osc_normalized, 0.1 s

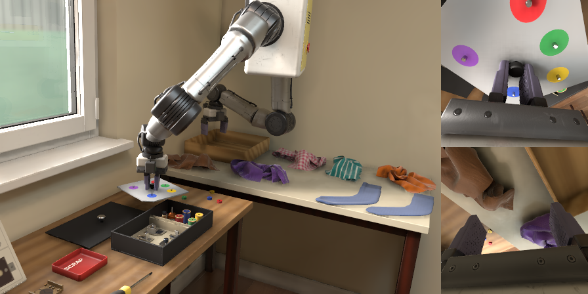R 290 -312 198, 0 1 -100, -62 -78 -1, 94. L 353 245 121, 0 0 -100, -98 -21 0, 19. Base. Camera -171 1535 638, 22 -94 -26, -97 -24 6

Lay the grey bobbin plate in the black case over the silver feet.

[0.000, 0.000, 0.000, 0.000, 0.000, 0.000, -1.00, -0.023, 0.054, 0.001, -0.002, 0.007, -0.111, 1.00, 0.000, 0.000, 0.000]
